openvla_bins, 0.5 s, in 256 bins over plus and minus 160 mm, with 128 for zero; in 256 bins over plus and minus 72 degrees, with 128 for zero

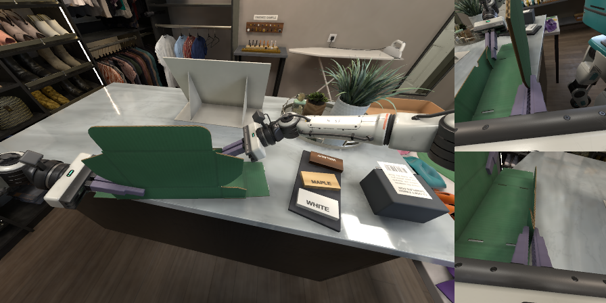R -36 19 554, -85 37 38, 1 -71 71, 7. L -237 105 427, 92 26 30, 1 75 -67, 3. Base. Head 0 45. Camera 432, 0 -71 -70

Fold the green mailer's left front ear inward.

128 128 127 127 128 128 53 128 128 128 128 128 128 0 128 128 128 128 128
